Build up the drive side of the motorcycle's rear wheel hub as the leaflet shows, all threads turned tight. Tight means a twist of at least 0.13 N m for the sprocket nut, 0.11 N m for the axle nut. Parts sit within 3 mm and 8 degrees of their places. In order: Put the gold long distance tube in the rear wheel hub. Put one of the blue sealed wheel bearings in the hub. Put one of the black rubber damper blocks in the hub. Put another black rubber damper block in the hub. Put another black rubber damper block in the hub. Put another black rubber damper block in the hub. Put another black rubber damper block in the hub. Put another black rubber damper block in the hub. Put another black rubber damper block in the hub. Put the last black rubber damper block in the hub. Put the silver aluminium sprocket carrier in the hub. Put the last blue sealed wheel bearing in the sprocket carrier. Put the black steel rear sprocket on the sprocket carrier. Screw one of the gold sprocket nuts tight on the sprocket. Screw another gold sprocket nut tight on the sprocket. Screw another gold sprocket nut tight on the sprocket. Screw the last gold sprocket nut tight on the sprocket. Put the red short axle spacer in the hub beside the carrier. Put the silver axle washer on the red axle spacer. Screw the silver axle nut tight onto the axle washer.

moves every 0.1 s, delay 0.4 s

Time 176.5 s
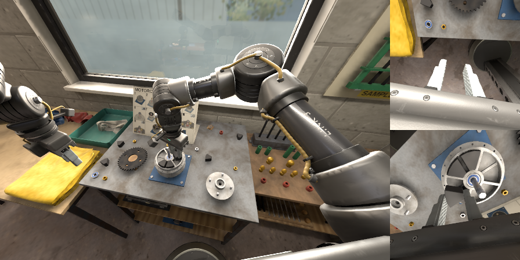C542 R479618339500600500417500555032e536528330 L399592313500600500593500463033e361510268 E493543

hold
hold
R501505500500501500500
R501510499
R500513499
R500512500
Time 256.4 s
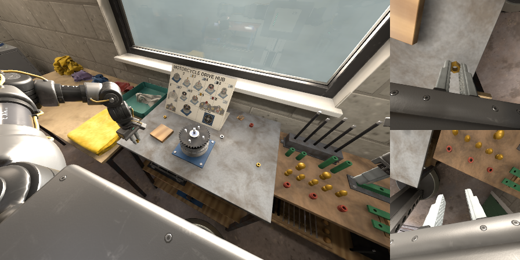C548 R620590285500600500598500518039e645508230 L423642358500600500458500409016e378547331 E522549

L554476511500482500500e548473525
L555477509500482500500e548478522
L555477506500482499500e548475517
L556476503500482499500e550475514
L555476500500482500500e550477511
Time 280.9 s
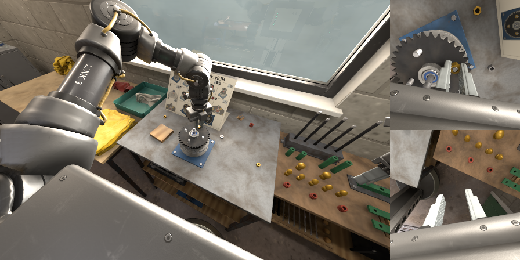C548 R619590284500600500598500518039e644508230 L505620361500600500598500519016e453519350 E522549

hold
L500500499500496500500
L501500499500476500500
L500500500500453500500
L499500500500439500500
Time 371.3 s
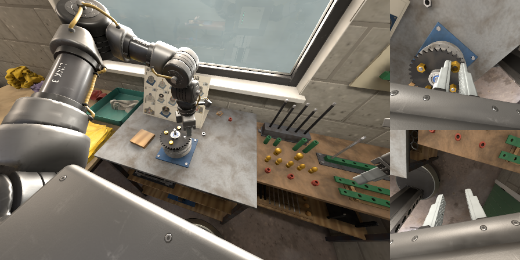C548 R620591285500600500598500518039e645508230 L490612345501600501523500403016e433519350 E522549

hold
hold
hold
hold
L501502500
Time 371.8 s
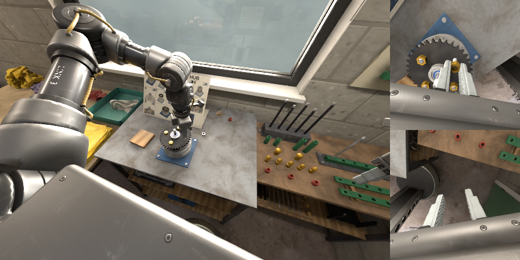C548 R619591284500600500598500518039e644508230 L488615345500600500529500404016e432522351 E522549

L500505499
L500506499
L500505500
L500505500
L500505500
L500505500
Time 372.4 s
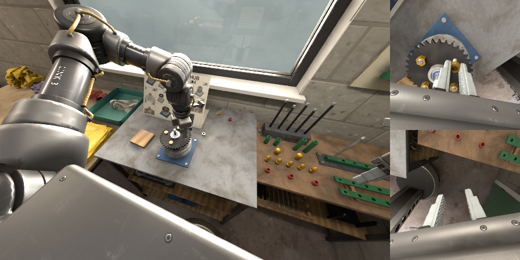C548 R619591284500600500598500518039e644508230 L488617345500600500529500404016e432523351 E522549

L500505500
hold
hold
hold
L500501500500523500500
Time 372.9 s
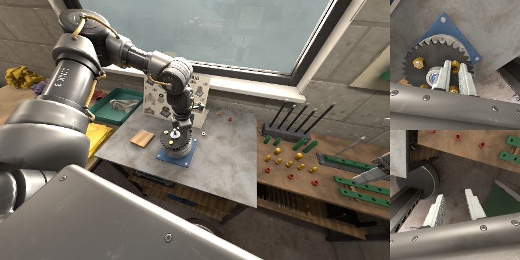C548 R619591284500600500598500518039e644508230 L488619345500600500529500404016e433525352 E522549

L500501500500547500500e502496499
L500501500500561500500
L500501500500562500500
L500501500500563500500e502496499
L500501500500564500500
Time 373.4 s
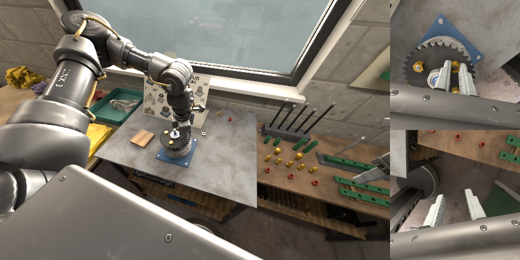C548 R619591285500600500598500518039e645508230 L488619345500600500500500400016e433524352 E522549

L500501500500563500500
L500501500500563500500e501497499
L500501500500563500500
L500501500500563500500e504494498
L500501500500563500500
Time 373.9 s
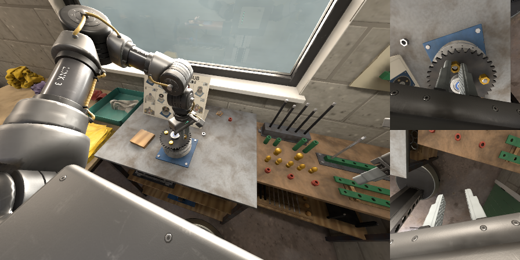C548 R619591285500600500598500518039e645508230 L488619346500600500413500451016e434522351 E522549

L500501500500563500500
L500501500500563500500
L500501500500564500500e502496499
L500501500500563500500
L500501500500562500500e503494498
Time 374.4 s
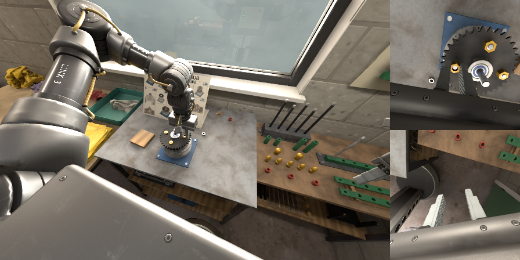C548 R619591285500600500598500518039e644508230 L488619346500600500414500551016e435520351 E522549

L500501500500562500500
L500501500500563500500
L500501500500563500500e502495499
L500501500500563500500
L500501500500562500500
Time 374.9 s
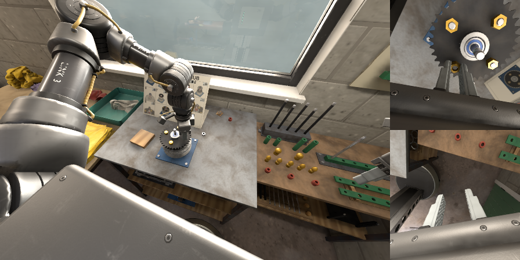C548 R619591284500600500598500518039e644508230 L488619346500600500504500600016e436518350 E522549

L500501500500562500500e496507502
L500501500500564500500
L500501500500559500500
L500501500500541500500
L500501500500520500510
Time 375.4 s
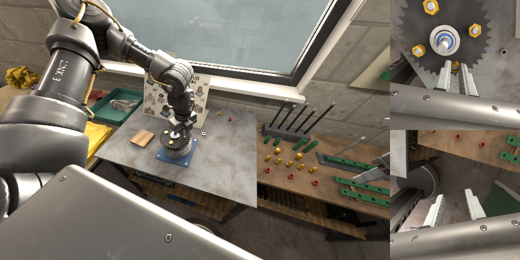C548 R619591284500600500598500518039e644508230 L488619345500600500589500545016e436517350 E522549

L500501500500506500506
hold
hold
L500500500500495500500
L500500500500475500500e500499500
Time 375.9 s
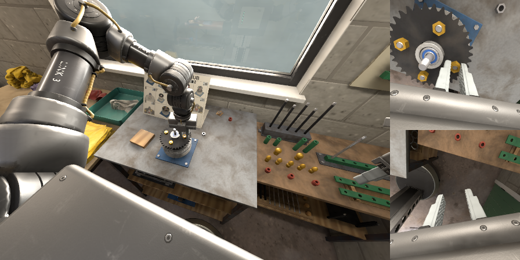C548 R619590284500600500598500518039e644508230 L488620345500600500599500487024e436518350 E522549

L500500500500453500500
L500499500500440500500
L500500500500437500500
L500500500500436500500e496503502
L500500500500436500500
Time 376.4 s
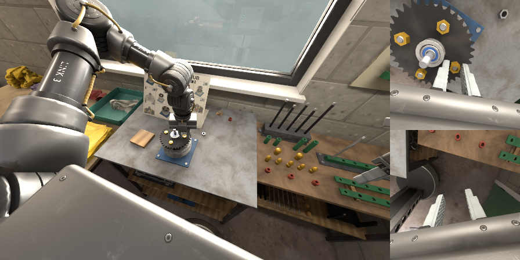C548 R619590284500600500598500518039e644508230 L488620345500600500596500528022e436518350 E522549

L500500500500437500500
L500500500500436500500e498504501
L500500500500435500500
L499500500500436500500
L499500500500436500500e498503501
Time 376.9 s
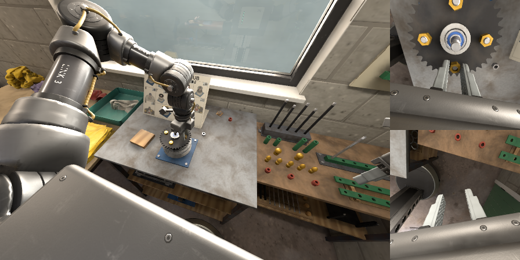C548 R619591284500600500598500518039e644508230 L488620345500600500532500595022e435521351 E522549

L500500500500437500500
L500500500500436500500
L500500499500436500500
L500500500500436500500e501503500
L500500500500436500500
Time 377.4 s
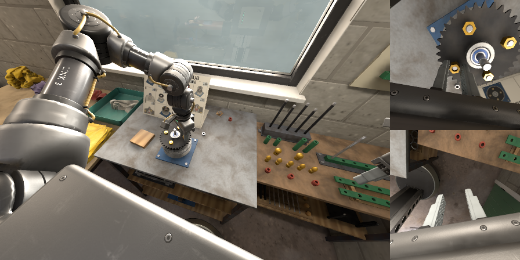C548 R619591284500600500598500518039e645508230 L488620346500600500431500572022e434522351 E522549

L500500500500436500500
L500499499500436500500
L500500500500436500500e500504501
L500500500500437500500
L500500500500436500500
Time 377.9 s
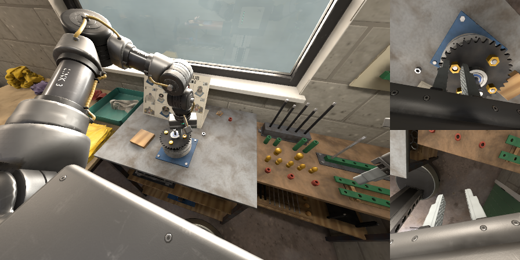C548 R619591284500600500598500518039e644508230 L488620345501600500404501472022e433525352 E522549

L500500500500436500500e499503501
L500500500499436500500
L500500500499440500500
L499500500500459500500
L500500500500479500478e500499500
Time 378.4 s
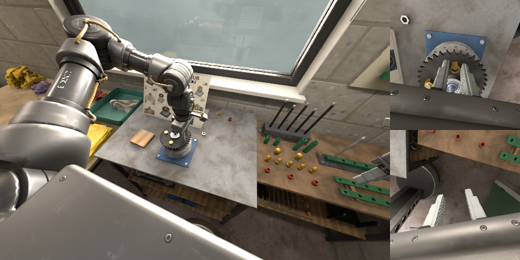C548 R619591284500600500598500518039e644508230 L488620345500600501491501400022e432527352 E522549

hold
hold
hold
hold
hold
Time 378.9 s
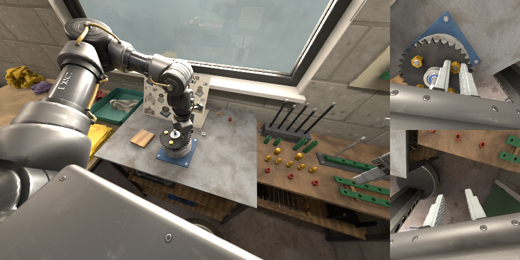C548 R619591284500600500598500518039e645508230 L488620345500600500539500408016e432528353 E522549

L500500500500524500500
L500500500500548500500
L500500500500562500500e501496499
L500500500500563500500
L500500500500565500500
L500500500500564500500e501495499
L500500500500563500500
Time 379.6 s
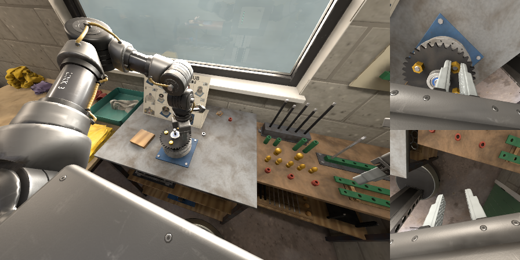C548 R619591284500600500598500518039e645508230 L488620345500600500489500401016e432527352 E522549

L500500500501564500500
L500500500500565500500e501495499
L500500500500564500500
L500500500500564500500
L500500500500564500500e503493498
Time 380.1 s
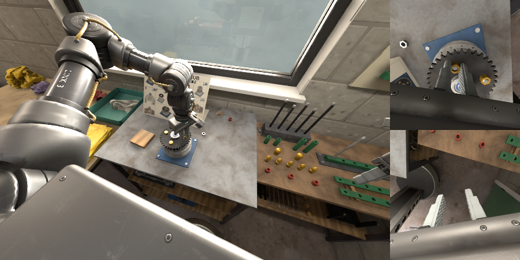C548 R619591284500600500598500518039e645508230 L488620345500600500412500453016e433525352 E522549

L500500500500564500500
L500500500500563500500
L500500500500564500500
L500500500500565500500e501495499
L500500500500563500500
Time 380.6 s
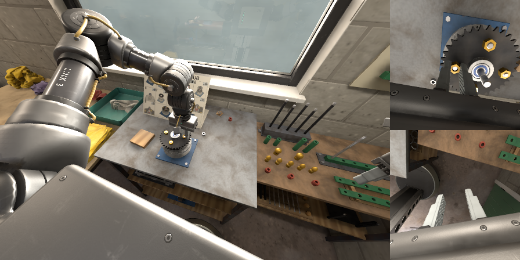C548 R619590284500600500598500518039e645508230 L488620345500600500418500557016e434522351 E522549

L500500500500564500500
L500500500500563500500e500495499
L500500500500563500500
L500500500500564500500
L500500500500564500500e502494498
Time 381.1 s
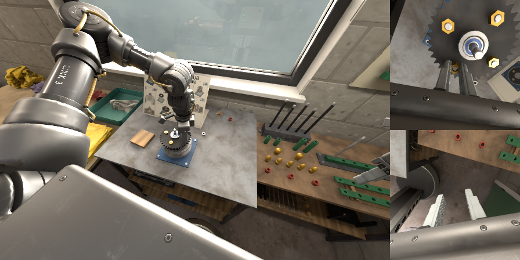C548 R619591285500600500598500518039e645508230 L488620345500600500512500599016e435521351 E522549

L500500500500564500500
L500500500500561500500
L500500500500542500500
L500500500500520500510
L500500500500506500506
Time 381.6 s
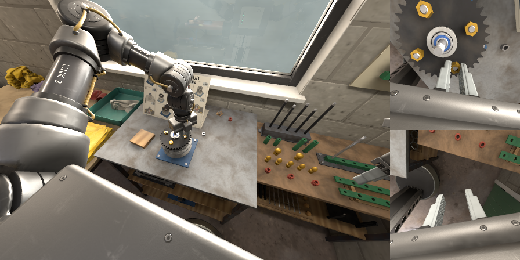C548 R619591284500600500598500518039e645508230 L488620345500600500593500537016e436518350 E522549

hold
hold
L500499500500496500500
L500499500500476500500
L500500500500453500500e500501500
